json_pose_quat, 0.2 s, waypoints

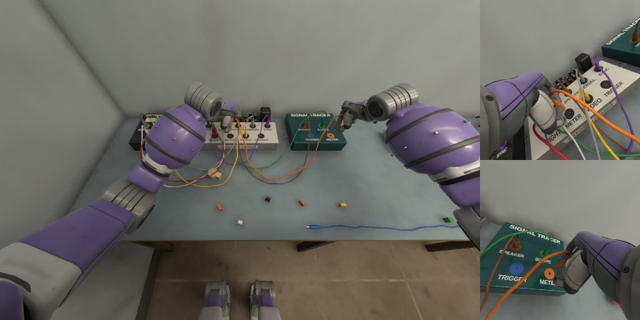R 598 -368 903, 7 5 -100, 94 -33 5, 0, tips 18 35 106, 18 57 108, 7 45 63, -10 43 56. L 595 41 901, 4 -7 -100, -98 17 -5, 0, tips 17 -36 106, 19 -57 108, 7 -45 63, -10 -43 55. Base. Head 0 55. Camera 150 0 1324, 57 0 -82, 0 -100 0
{"right": {"position": [0.598, -0.368, 0.903], "rotation": [0.001, -0.814, -0.580, -0.044], "gripper": 0.000, "thumb": [0.018, 0.035, 0.106], "index": [0.018, 0.057, 0.108], "middle": [0.007, 0.045, 0.063], "ring": [-0.010, 0.043, 0.056]}, "left": {"position": [0.595, 0.041, 0.901], "rotation": [0.009, 0.643, -0.765, 0.040], "gripper": 0.000, "thumb": [0.017, -0.036, 0.106], "index": [0.019, -0.057, 0.108], "middle": [0.007, -0.045, 0.063], "ring": [-0.010, -0.043, 0.055]}, "base": [0.000, 0.000, 0.000], "head": [0.001, 0.960]}

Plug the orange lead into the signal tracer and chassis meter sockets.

{"right": {"position": [0.604, -0.370, 0.876], "rotation": [-0.003, -0.814, -0.579, -0.046], "thumb": [0.020, 0.050, 0.098], "index": [0.022, 0.044, 0.100], "middle": [0.007, 0.044, 0.063]}, "left": {"position": [0.602, 0.042, 0.875], "rotation": [0.008, 0.643, -0.764, 0.046], "thumb": [0.020, -0.050, 0.098], "index": [0.022, -0.043, 0.099], "ring": [-0.010, -0.042, 0.056]}, "base": [0.000, -0.001, 0.000], "head": [0.005, 0.950]}
